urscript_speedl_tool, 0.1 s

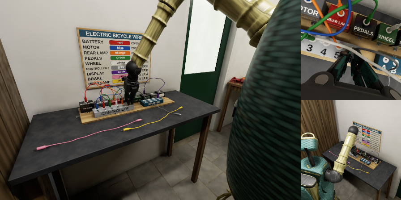R -127 330 811, -17 94 29, 85 -1 53, 12. Base. Camera 408, 1 37 93, 100 -3 0

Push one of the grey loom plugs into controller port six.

speedl(in_tool([-0.002, 0.005, -0.001, 0.02, -0.05, 0.01]), a=5)
rq_move(255)
set_base([0.000, 0.000, 0.00])
